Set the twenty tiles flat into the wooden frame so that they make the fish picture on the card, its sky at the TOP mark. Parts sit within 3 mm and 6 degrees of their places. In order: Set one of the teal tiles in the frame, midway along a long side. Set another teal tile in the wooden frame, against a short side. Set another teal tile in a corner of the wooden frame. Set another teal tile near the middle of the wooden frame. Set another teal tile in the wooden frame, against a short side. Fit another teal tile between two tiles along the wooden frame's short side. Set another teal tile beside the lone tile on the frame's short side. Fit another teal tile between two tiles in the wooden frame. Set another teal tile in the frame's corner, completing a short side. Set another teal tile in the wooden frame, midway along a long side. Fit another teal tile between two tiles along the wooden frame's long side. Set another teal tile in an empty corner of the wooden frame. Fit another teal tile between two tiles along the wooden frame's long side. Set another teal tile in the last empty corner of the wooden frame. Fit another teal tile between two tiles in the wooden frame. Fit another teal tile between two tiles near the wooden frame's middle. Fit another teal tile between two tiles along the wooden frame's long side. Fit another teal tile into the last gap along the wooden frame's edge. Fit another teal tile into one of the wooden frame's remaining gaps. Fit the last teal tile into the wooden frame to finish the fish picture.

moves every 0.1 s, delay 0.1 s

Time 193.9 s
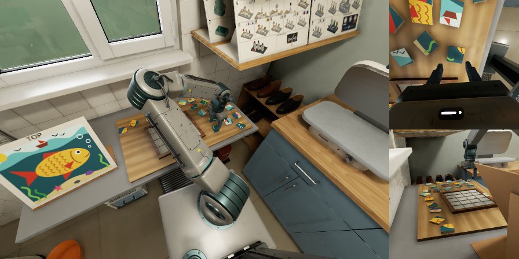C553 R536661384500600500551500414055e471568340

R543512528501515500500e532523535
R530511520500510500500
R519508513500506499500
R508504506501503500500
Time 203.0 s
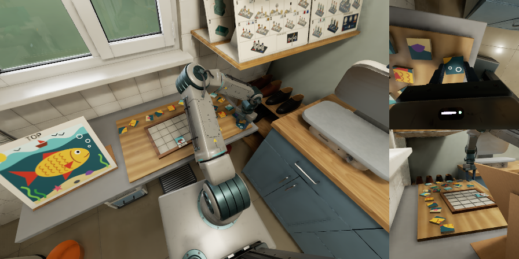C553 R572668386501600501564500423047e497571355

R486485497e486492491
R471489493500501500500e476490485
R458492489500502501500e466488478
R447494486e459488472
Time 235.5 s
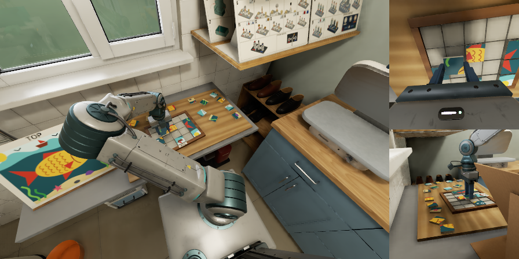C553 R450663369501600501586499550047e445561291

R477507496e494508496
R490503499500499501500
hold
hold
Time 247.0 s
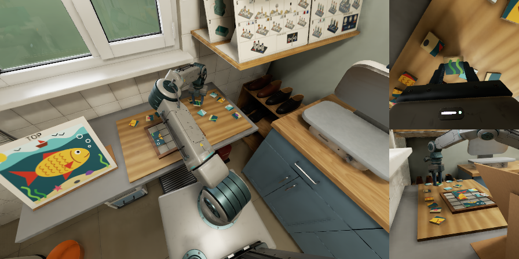C553 R501661425500600501599500489047e469580345

R459502457499461500500e472476462
R462506461499464499500
R468508467500470499500
R478508477500479500500
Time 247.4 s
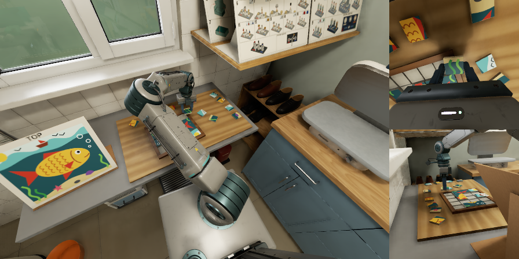C553 R485664408501600501592499540047e459571330

R487506486500487500500
R494503494499493500500
R498501498
hold
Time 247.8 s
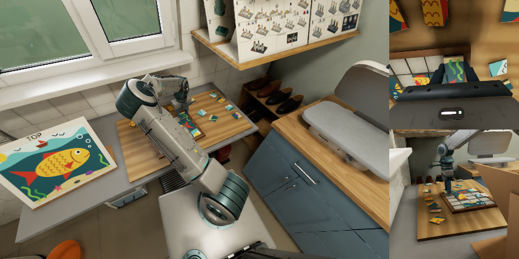C553 R481665404501600500586499552047e457569328

R500500500
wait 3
R500503501
R500507502
R500508502
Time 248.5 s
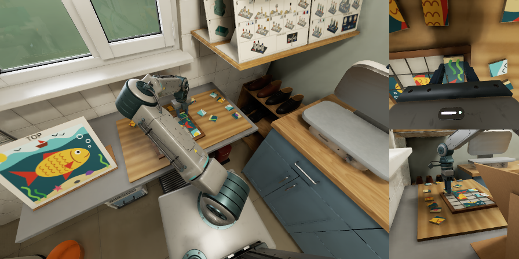C553 R481666405501600500586499552047e457570328

R500505501e498505501
R501502500e498503500
R500501500500500500510e499501500
R500500500500500500508
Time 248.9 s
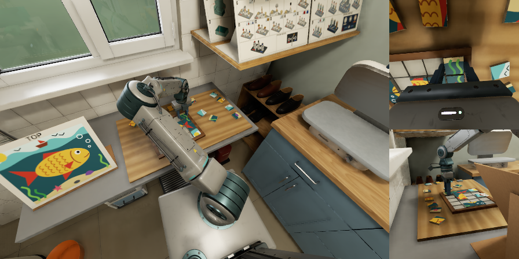C553 R481668405500600501586499552047e457572329

R500500500
hold
R501499500
R501495502
R502491504
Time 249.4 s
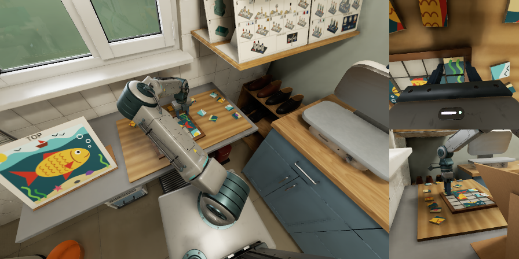C553 R481668405500600500586499552055e457571329

R505489513500501500500
R508490524
R513493536500501500500e515515526
R516496545500501500500e521521533
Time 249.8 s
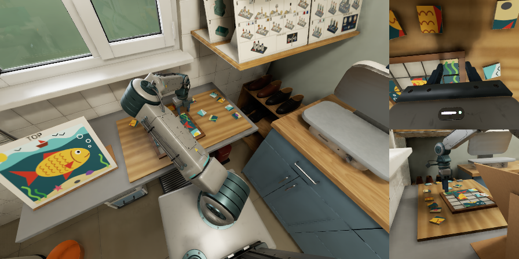C553 R483664413501600500586499551055e461574335

R518498551501502500500e527525538
R518501552e531529539
R517506548500501501500e534533537
R514510541500501501500e534531532
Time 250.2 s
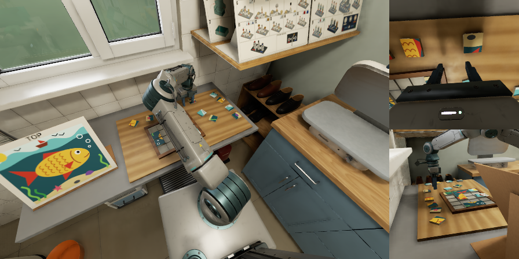C553 R490663431501600501587499549055e470582348

R510510529
R506507517
R502504508
hold
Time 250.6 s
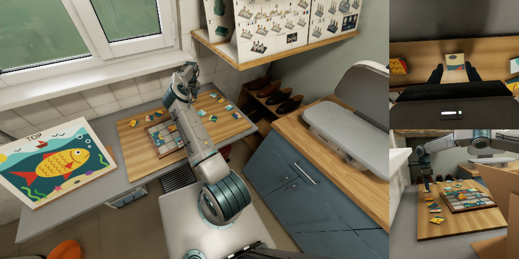C553 R495667445501600500588499548055e483594358

hold
hold
hold
R500504500
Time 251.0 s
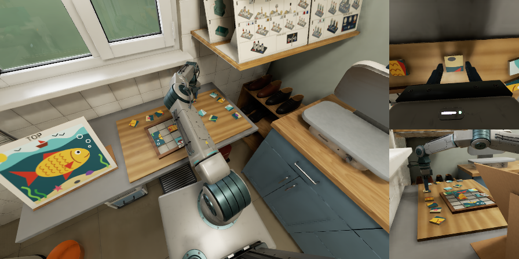C553 R495667445500600501588499548055e483594358

R500508500
R501509500
R501507500
hold
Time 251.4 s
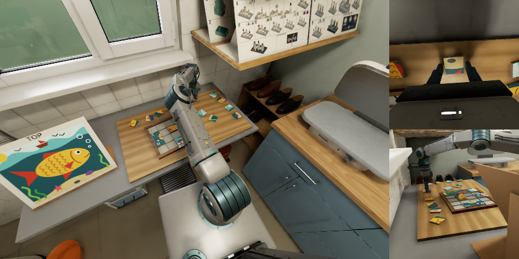C553 R495670445500600501588499548055e483595359

R499501500500500500486
hold
hold
hold
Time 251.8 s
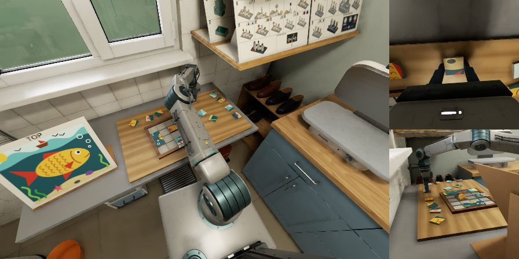C553 R495671445500600501588499548047e483596359

R500498500
R500491500
R500484499500500500490
R497482495
R493485488
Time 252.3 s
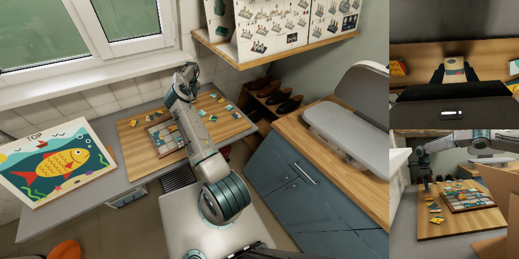C553 R495665444500600501588499548047e482592358

R485488477
R477491467e466477471
R471494457500499500500e461476465
R468496452e462475459
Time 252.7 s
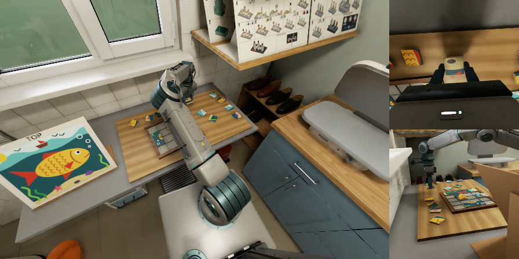C553 R486661431500600501587500549047e469582346

R467498450500499499500e466475458
R467499450499499499500e469479457
R467501449499499500500e473482457
R468504450499499500500e477484457
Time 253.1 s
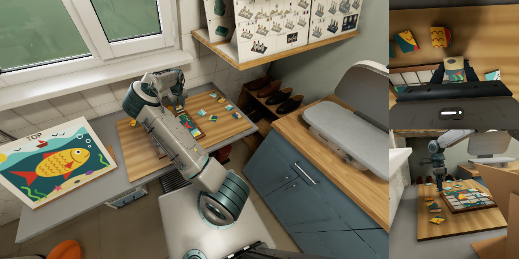C553 R471661410500600501587499550047e456572328

R470506455e481488462
R474508462500499500500e484492468
R482508473500499500500
R490506483
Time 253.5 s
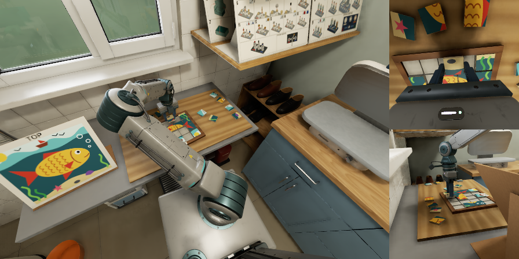C553 R460664393500600501586499551047e449568314

R496504493
hold
R500500500
hold
hold
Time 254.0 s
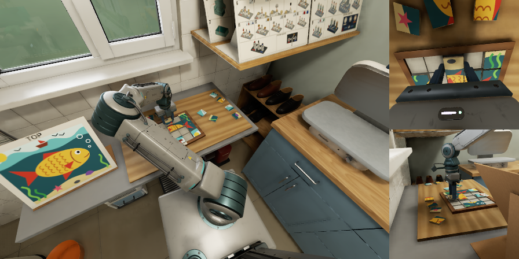C553 R459665391500600501586500551047e448568312

R499504501
R499508501
R499508501
R500506501
hold
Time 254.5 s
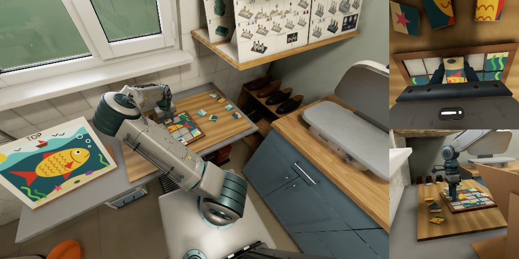C553 R459668392500600501586499551047e448570313

R500501500500500500510
R500500500500500500508
hold
hold
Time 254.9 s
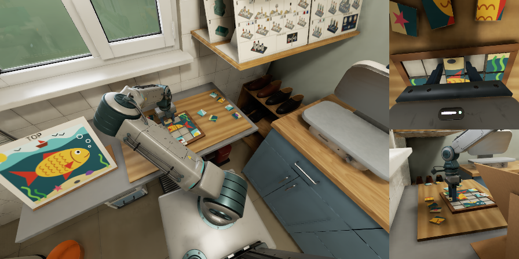C553 R459669392500600501586499551055e448570314

R500499501
R498495501
R495490502500501500500
R485488505500504500500
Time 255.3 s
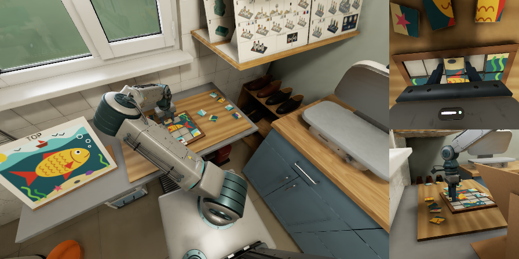C553 R458667392500600501586500551055e448569313

R474489509500508500500e493510498
R460493514500512500500e490519501
R450497517500515500500e490525506
R450503517500516500500e492528511
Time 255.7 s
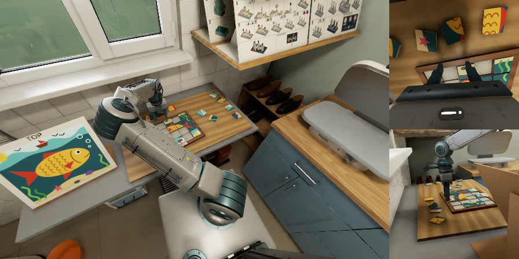C553 R445663397500600501592500539055e445573313

R456508515500514500500e494528513
R468510511500510501500e497523511
R480509508500506501500
R491505504500503501500
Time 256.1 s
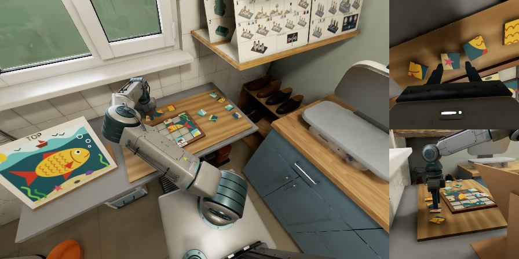C553 R427666403501600500598499521055e443586319

hold
hold
hold
hold
R500503500
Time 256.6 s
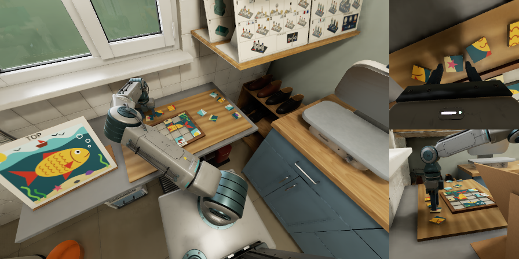C553 R427667403500600500598500520055e443586319

R500507500
R500508500
R501506500
R501504500
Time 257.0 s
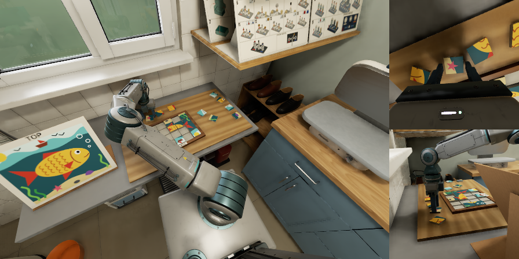C553 R427669403500600501598500520055e443588319

R500502500500500500486
hold
hold
hold
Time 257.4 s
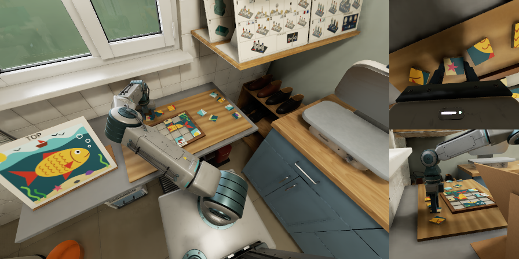C553 R427670403500600501598500520047e443588319

R500498500
R500491500
R502484500500501500490
R507482499500506500500
R516484498500513500500
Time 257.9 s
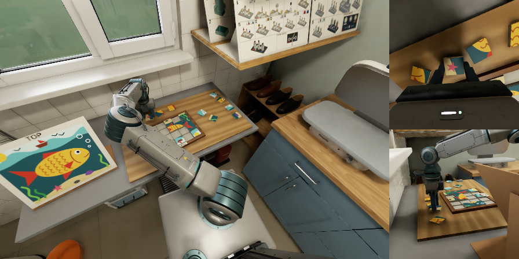C553 R427666403500600501598500518047e443585319

R531488496500525500500e499489491
R545492495500536500500
R557496494500546500500
R563500493500551500500e501494497
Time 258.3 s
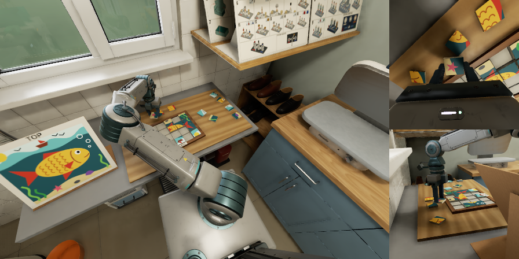C553 R442662401500600501597501476047e444579316

R560504493500549500500e500501501
R552508494500542499500
R537508496499530499500
R523506498499518500500
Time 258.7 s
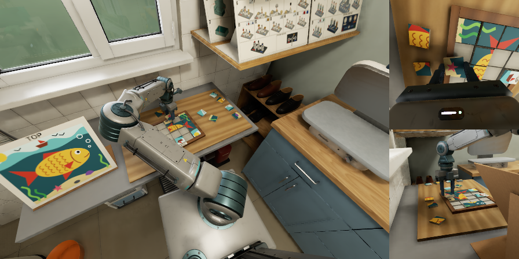C553 R466664398500600501561501420047e444580317

R510503499500508500500
R503501499
hold
hold
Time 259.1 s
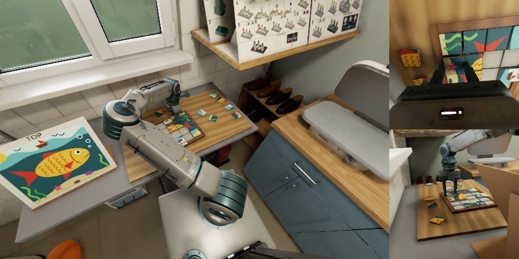C553 R470665398500600501551501414047e445580317

hold
R500504501
R500507501
R500506501
R500503501
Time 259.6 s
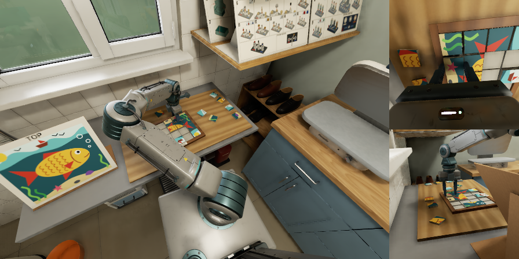C553 R470667398500600501552501414047e444581318

hold
R500500500500500500510
R500500500500500500508
hold
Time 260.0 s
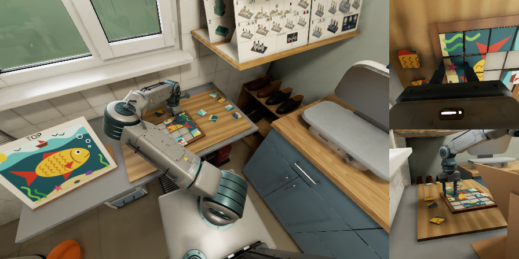C553 R470667398500600501552501414057e444581318

hold
R501499500
R502496501
R504492504
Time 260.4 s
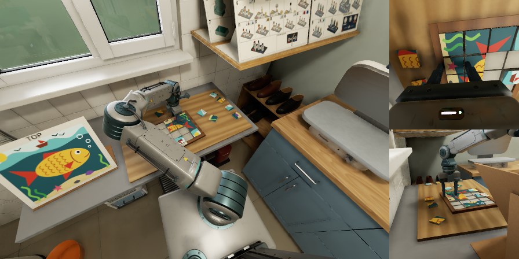C553 R470667398500600501552501414055e445581318

R512490511501499499500e504502508
R521491520501498498500
R531493530502496497500
R541494539503495496500
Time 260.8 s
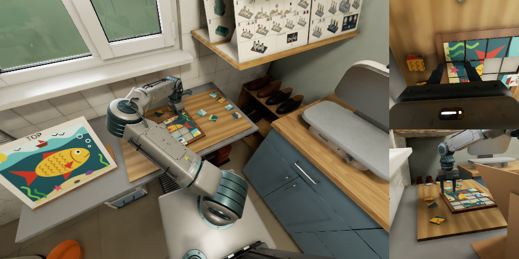C553 R477663405502600502553501415055e449581325

R546495543503495496500e524512538
R547497545503495496500
R547498545503494496500
R547498545503494496500
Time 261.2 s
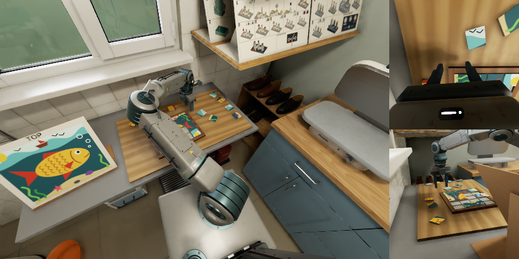C553 R496662423508600506560500420055e461586341

R547500546504495496500e537516535
R547502546504495496500e539520533
R547503545504494496500e544520533
R547504545504494496500e548520529
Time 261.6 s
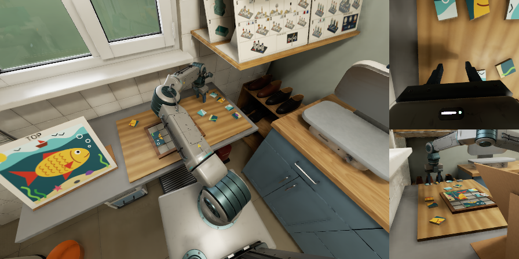C553 R517662442513598511566499425055e479594356

R542508541504495497500e549521526
R535511535504496498500e545521520
R525510525503497499500
R515507515502498499500
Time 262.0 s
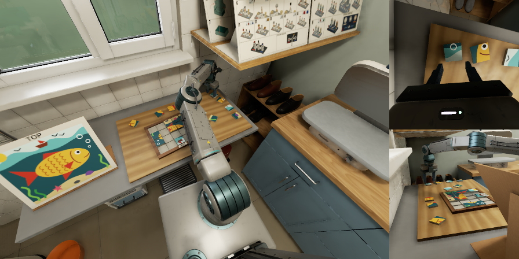C553 R534665458517597516571500430055e498602365

R506503507
hold
R499500501501500500500
hold
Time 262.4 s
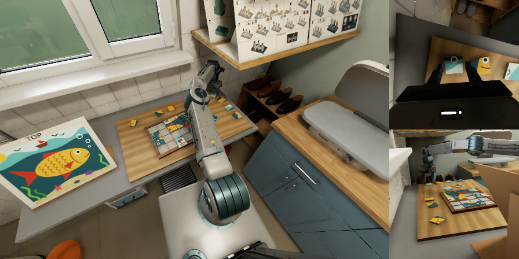C553 R537666461517597518572500431055e501604366

hold
hold
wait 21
R500504500
R500507500
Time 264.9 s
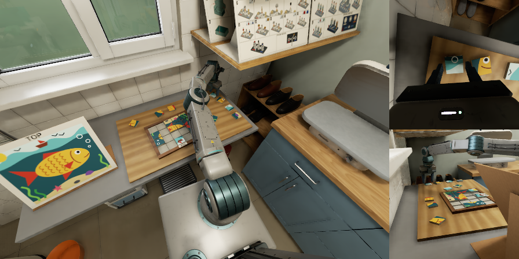C553 R536666461517597518572500431055e501604366

R500508499
R500506499
R499504500
R500501500500500500486
